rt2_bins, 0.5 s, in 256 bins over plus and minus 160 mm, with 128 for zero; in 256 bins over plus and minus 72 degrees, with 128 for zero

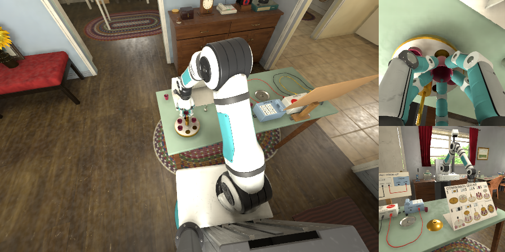R 577 135 92, 0 0 -100, -33 -94 0, 28, tips 0 -22 146, 21 -7 146, 13 18 146, -13 18 147, -21 -7 146. Base. Camera 11 180 837, 52 -6 -85, -12 -99 0

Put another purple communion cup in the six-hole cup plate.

0 128 127 109 128 128 128 233 128 128 128 128 128 128 128 128 128 128 128 128 128 128 128 128 128 128
